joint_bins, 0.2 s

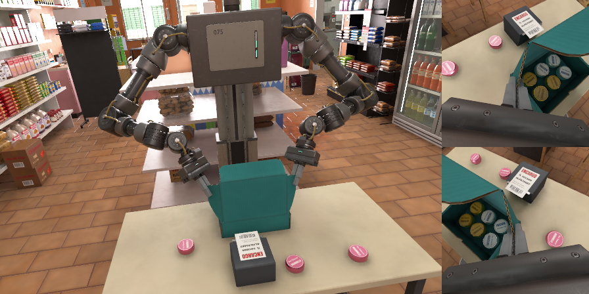R joints 20 43 -53 115 -36 -41 54, 438 -152 174, 44 46 -77, 76 -65 5, 2. L joints 15 42 -52 119 -31 -48 54, 423 151 174, 48 -41 -77, -70 -72 -5, 2. Torso joints 928. Base. Camera 1276 -119 736, -91 2 -42, 6 99 -8

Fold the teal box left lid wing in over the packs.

108 120 130 138 167 97 115 1 107 116 128 135 181 99 99 0 128 128 128 128
